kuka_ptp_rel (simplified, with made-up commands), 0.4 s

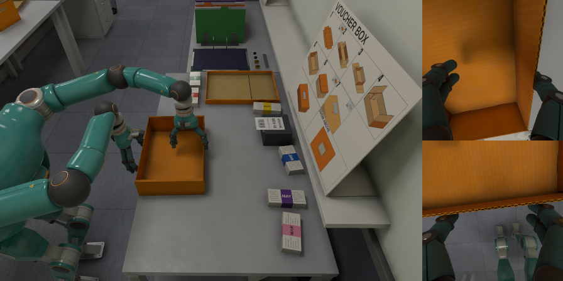R joints 136 28 -79 93 -91 88 8, 481 109 60, 25 3 -97, -6 -100 -4, 109, tips 0 -64 146, 12 62 146, -12 62 146. L joints 124 54 -74 62 -81 90 24, 672 163 66, 7 -14 -99, 97 -22 10, 111, tips 0 66 145, 12 -63 147, -12 -62 147. Torso joints 304. Base. Camera 772 -595 871, -1 70 -72, 100 1 -1

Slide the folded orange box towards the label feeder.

R: PTP_REL {A1 0.04, A2 0.01, A3 0.04, A4 0.35, A5 0.03, A6 0.05, A7 0.34}
R: GRIP(109.2)
R: SET_thumb({thumb_x 0.0, thumb_y -0.1, thumb_z -1.0})
L: PTP_REL {A1 0.02, A2 -0.32, A3 0.06, A4 -0.82, A5 0.01, A6 -0.01, A7 -0.69}
L: GRIP(93.8)
L: SET_thumb({thumb_x 0.0, thumb_y -2.0, thumb_z -0.6})
